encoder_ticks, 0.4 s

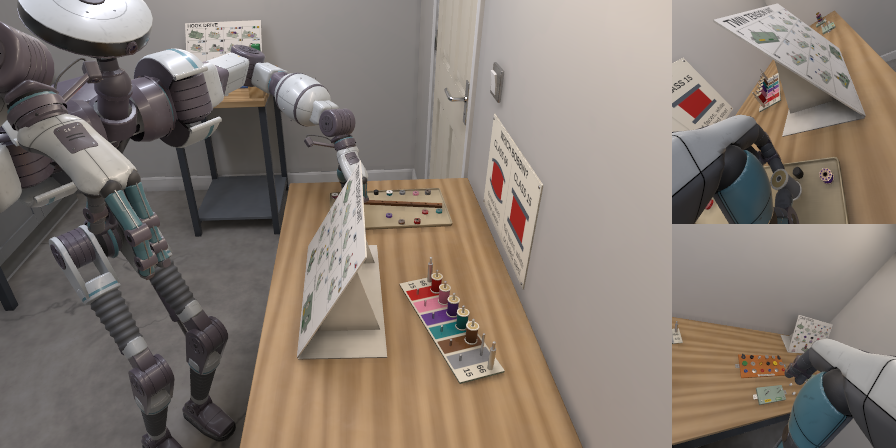R joints 113 60 -44 119 -104 105 -131, 636 -292 1270, 0 0 -100, 100 0 0, 119, tips 21 -14 152, 30 130 154, 6 130 155. L joints 128 125 -118 132 86 -40 -20, 377 513 850, 5 -2 -100, -92 39 -6, 11, tips 25 -35 133, 27 -78 135, 9 -55 86. Torso joints 417. Base. Camera 1231 -547 1643, -56 64 -53, 77 64 -4
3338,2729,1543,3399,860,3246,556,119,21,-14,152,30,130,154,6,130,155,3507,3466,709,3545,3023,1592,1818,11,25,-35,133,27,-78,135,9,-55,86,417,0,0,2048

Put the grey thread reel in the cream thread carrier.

3336,2729,1542,3400,859,3244,556,119,21,-14,152,30,130,154,6,130,155,3538,3392,790,3541,2999,1522,1971,0,25,-39,132,27,-73,134,9,-55,80,418,0,0,2048
